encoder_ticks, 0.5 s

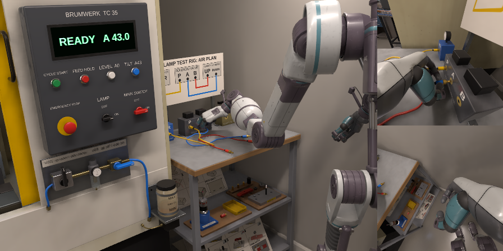R joints 4 17 -34 139 14 -89 88, 351 67 89, -16 74 -66, 78 -31 -54, 15, tips 24 33 133, 26 83 135, 8 55 93. L joints 37 15 19 75 -45 -92 126, 639 710 40, 34 49 -80, 80 -60 -3, 0, tips 25 -42 133, 28 -68 136, 8 -56 78. Torso joints 539. Base. Camera -1240 341 645, 93 22 -29, 21 -98 -5
2095,2242,1663,3627,2208,1032,3044,15,24,33,133,26,83,135,8,55,93,2464,2222,2261,2905,1535,998,3482,0,25,-42,133,28,-68,136,8,-56,78,539,0,0,2048

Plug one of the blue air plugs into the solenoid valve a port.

2095,2242,1663,3627,2208,1032,3044,16,24,33,133,26,83,136,8,55,93,2474,2227,2261,2891,1536,1003,3483,0,27,-51,129,29,-59,131,8,-56,78,539,0,0,2048
